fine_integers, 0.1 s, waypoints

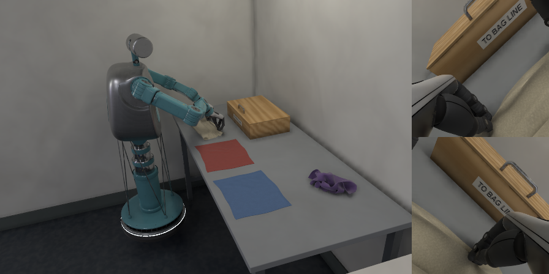R 515 -86 23, -1 0 -100, 100 2 -1, 0, tips 13 49 124, 22 45 124, 4 51 127. L 502 103 22, -1 0 -100, -100 -2 1, 0, tips 15 -39 125, 21 -50 126, 4 -46 125. Base. Camera -16 -2028 963, 20 87 -44, 96 -26 -8
51486,-8636,2277,-21968,-22313,106,0,1304,4866,12366,2159,4523,12389,375,5110,12701,50243,10344,2183,22329,-21952,-163,0,1490,-3942,12524,2132,-4997,12553,386,-4590,12496,0,0,0

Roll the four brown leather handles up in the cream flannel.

51222,-8769,3126,-22033,-22374,66,0,2054,8423,10271,1761,2264,11007,569,3508,11752,50000,10407,3115,22292,-21890,-205,0,2053,-7998,10243,1835,-2470,11168,591,-3333,11751,3,-25,3
